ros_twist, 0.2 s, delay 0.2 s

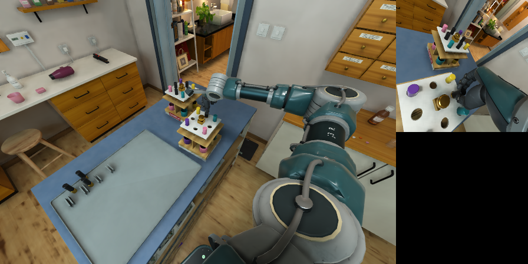R 563 -450 225, -1 0 -100, 84 -54 -1, 12, tips 14 34 124, 23 59 124, 6 62 125, -10 43 56, -22 42 51. Base. Head -39 48. Camera 157 -56 713, 50 -42 -76, -63 -78 2

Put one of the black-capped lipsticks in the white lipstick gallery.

twist: {linear: {x: 0.000, y: 0.000, z: -0.027}, angular: {x: 0.00, y: 0.00, z: 0.00}}
gripper: {position: 0.000}
thumb: {thumb_x: 0.000, thumb_y: 0.000, thumb_z: 0.000}
index: {index_x: 0.000, index_y: 0.000, index_z: 0.000}
middle: {middle_x: 0.000, middle_y: 0.000, middle_z: 0.000}
ring: {ring_x: 0.000, ring_y: 0.000, ring_z: 0.000}
little: {little_x: 0.000, little_y: 0.000, little_z: 0.000}
cmd_vel: {linear: {x: 0.000, y: 0.000}, angular: {z: 0.00}}
head: {pan: 0.00, tilt: 0.00}
